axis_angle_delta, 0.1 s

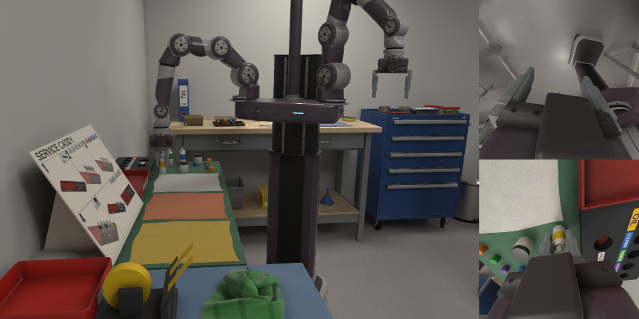R 285 -476 47, 0 0 -100, 46 -89 0, 26. L 202 403 355, 0 1 -100, -1 -100 -1, 94. Base. Camera 1664 392 431, -91 -34 -22, -35 94 1

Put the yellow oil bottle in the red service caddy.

right position: 0.0 -0.1 1.0; gripper: 2.2
left position: 0.0 0.0 0.0
base: 0.0 0.0 0.0
